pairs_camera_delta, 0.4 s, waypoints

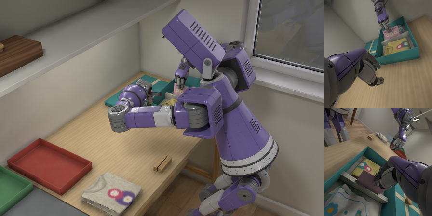R 114 -122 2293, -8 87 49, -49 40 -77, 0, tips 16 40 124, 22 52 126, 8 52 125, -10 43 55. L -64 -5 2062, 0 79 61, -8 61 -79, 30, tips 15 -24 124, 21 -69 125, 4 -70 126, -13 -70 122. Base. Camera 1281, 0 -83 -55

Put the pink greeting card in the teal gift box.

R: position x=+1 y=+2 z=+1 rotation rx=+0.0 ry=-1.1 rz=-0.7 thumb thumb_x=+1 thumb_y=+21 thumb_z=-9 index index_x=-1 index_y=-10 index_z=-4 middle middle_x=-2 middle_y=-10 middle_z=-5 ring ring_x=+0 ring_y=+0 ring_z=+0 | L: grip=-1 thumb thumb_x=+0 thumb_y=+0 thumb_z=+0 middle middle_x=+0 middle_y=-1 middle_z=+0 ring ring_x=+0 ring_y=+0 ring_z=+0 | base forward=+0 left=+0 turn_left=+0.0
